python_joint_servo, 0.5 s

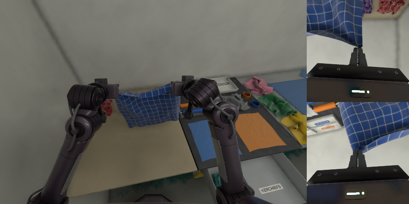R joints 13 6 -12 128 -31 -84 44, 552 -109 1196, 81 12 -58, -9 99 7, 2. L joints 9 18 -19 134 20 -85 7, 536 181 1196, 82 0 -58, -1 100 0, 2. Torso joints 857. Base. Head 0 49. Camera 133 0 1565, 66 0 -75, 0 -100 0
right.servo_j([0.230, 0.103, -0.210, 2.239, -0.541, -1.468, 0.770])
right.gripper.move(0.002)
left.servo_j([0.159, 0.317, -0.327, 2.339, 0.344, -1.488, 0.115])
left.gripper.move(0.002)
torso.move(0.857)
base.move(0.000, 0.000, 0.000)
head.move(0.001, 0.849)

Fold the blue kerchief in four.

right.gripper.move(0.003)
left.gripper.move(0.003)
